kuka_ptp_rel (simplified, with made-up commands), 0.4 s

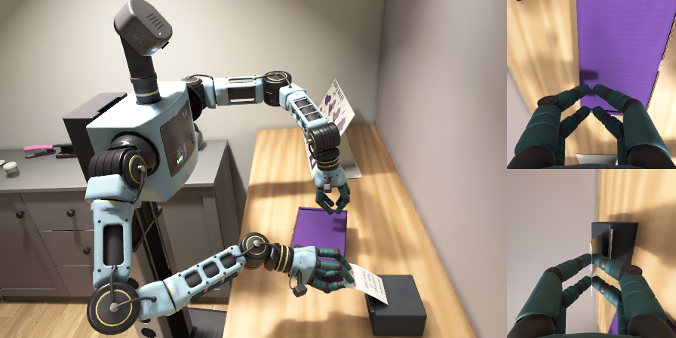R joints 9 52 -38 119 -15 -43 -111, 556 -217 985, 93 11 -34, -34 -3 -94, 0, tips 18 -5 131, 19 6 130, -19 6 129, -19 -6 129. L joints 89 20 -98 84 -97 77 -117, 526 43 986, 14 -1 -99, -99 4 -14, 4, tips 19 10 131, 19 -10 131, -19 -10 131, -19 10 131. Torso joints 771. Base. Camera 526 -848 1643, -21 84 -51, 98 19 -9

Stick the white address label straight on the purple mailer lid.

R: PTP_REL {A1 1.20, A2 -13.25, A3 -8.30, A4 6.13, A5 -8.90, A6 -18.75, A7 -4.12}
R: GRIP(0.3)
